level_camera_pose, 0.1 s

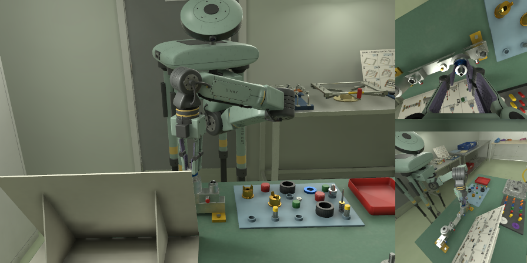R -39 417 933, 0 100 1, 91 0 -41, 23. Base. Camera 1425, -2 32 95, 100 5 0
R490604483500600501591500459023 B500500500

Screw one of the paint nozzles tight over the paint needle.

R490604483500600500576500434033
